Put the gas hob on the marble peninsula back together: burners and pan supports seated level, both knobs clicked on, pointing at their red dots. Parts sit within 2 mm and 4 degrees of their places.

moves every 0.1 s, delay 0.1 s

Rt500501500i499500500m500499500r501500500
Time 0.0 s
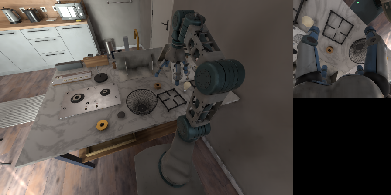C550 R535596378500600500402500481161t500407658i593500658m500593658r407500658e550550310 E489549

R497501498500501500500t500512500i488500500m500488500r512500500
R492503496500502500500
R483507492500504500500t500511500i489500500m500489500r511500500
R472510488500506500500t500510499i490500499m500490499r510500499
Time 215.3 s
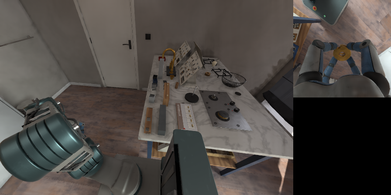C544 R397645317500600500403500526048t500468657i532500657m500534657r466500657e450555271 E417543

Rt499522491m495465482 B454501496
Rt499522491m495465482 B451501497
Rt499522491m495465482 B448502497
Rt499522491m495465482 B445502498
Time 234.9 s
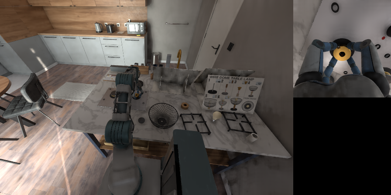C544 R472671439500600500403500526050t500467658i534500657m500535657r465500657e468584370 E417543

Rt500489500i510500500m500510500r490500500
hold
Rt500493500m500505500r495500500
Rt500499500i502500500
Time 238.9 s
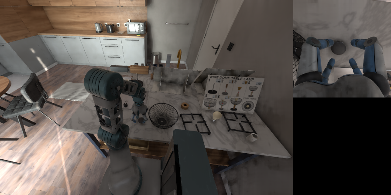C544 R484669368499600500432500573076t500453658i548500657m500547657r453500657e463553322 E417543

R502515500
R501510500e499503508
R500505500
hold
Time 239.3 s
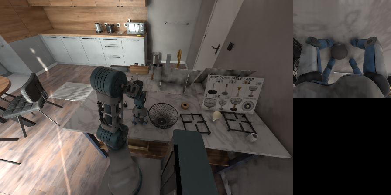C543 R485674369500600500432500573075t500453657i548500657m500547657r453500657e464554326 E417543

hold
Rt500512500i488500500m500488500r511500500
hold
Ri488500500r511500500
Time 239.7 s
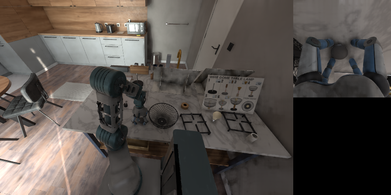C543 R485673368500600500432500573065t500458658i541500657m500542658r459500657e464554326 E417543

Rt500513500i488500500m500488500r499500500
Rt500499500i488500500m500488500
Ri488500500m500488500
Rt500503499i499500500m500499500r502500500
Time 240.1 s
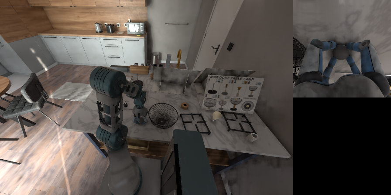C544 R485673369500600500432500573052t500461658i529500658m500532658r458500657e464554326 E417543

Rt500510498i496500497m500495497r510500498
Rt500514497i491500495m500491495r516500496
Rt500514496i486500494m500486494r518500495
hold
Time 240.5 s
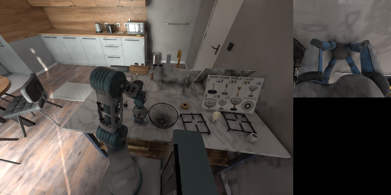C544 R485673368500600500432500574049t500463658i528500656m500530656r460500657e464554326 E417543

hold
R493500502i488500495
R489495503
R491485502
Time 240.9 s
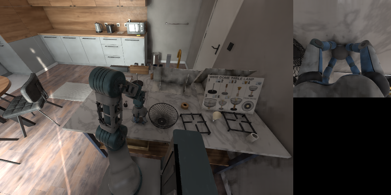C544 R483673369500600500432500573048t500463657i528500656m500530656r460500657e462554325 E417543

R497473501
R499461502
R499454504i488501495m501488495r518501494
R498458513i488501495m501488495r518501494
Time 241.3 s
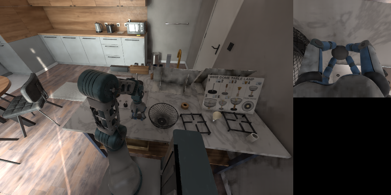C544 R482657370500600501432500573048t500463657i528500656m500530656r460500657e457552315 E417543

R496468525i488501495m501488495r518501494
R493481541i488501495m501488495r518501494
R491492553i488501495m501488495r518501494
R490498561i488502495m501488495r518502494
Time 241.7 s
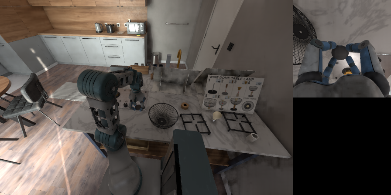C544 R480648383500600500432500573048t500463657i528500656m500530656r460500657e458553318 E417543

R490500564i488502495m501488495r518502494
R490500564i488502495m501488495r518502494
R490500564i488502495m501488495r518502494
R490501561i489502495m502488495r518502494
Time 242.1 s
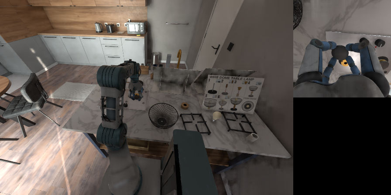C544 R475647410500600499432501573048t500463657i528500656m500530656r460500657e463559340 E417543

R491501556i489502495m502488496r518502494
R493500547i489502495m502488496r518502494
R494501538i489502495m502488495r518502494
R496506526i489502495m502488495r518502494
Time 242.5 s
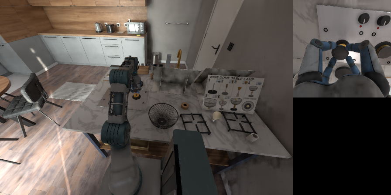C544 R471648434500600499432501573048t500463657i528500656m500530656r460500657e466576363 E417543

R498510516i489503495m502488495r518503494
R500511507i489503496m502488496r518503494
R500509502i489503496m502488496r518503494
R500505500i489503496m502488496r518503494
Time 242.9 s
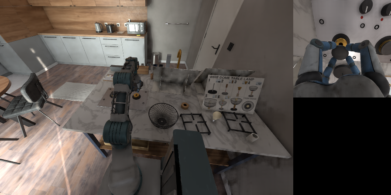C544 R470652438500600500432500573048t500463657i528500656m500530656r460500657e466581367 E417543

Ri488503496m502488495r518503494
Ri488503495m502488495r517503494
Ri488503495m502487495r517503494
Ri488503495m502488495r517503494
Ri488503495m502488495r517503494
R500501500i488503495m502488495r517503494
R500505500i488503495m502488495r517503494
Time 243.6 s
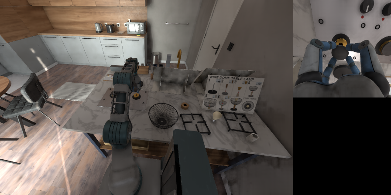C544 R470653438500600500432500573048t500463657i528500656m500530656r460500657e466581367 E417543

R500510499i488503495m502487495r517503494
R499517499i488503495m503487495r517503494
R499523499i488503495m503487495r517503494
R500522500i488503495m503487495r517503494
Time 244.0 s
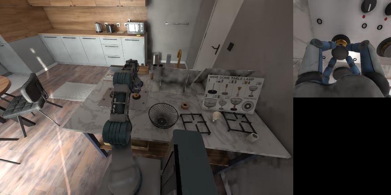C544 R470659438500600500432500573048t500463657i528500656m500530656r460500657e466582367 E417543

R500518500i488504495m503487495r517504494
R500512499i488504496m503487496r517504495
R500509499i488504496m503487496r517504495
R500507500i488504495m503487495r517504494
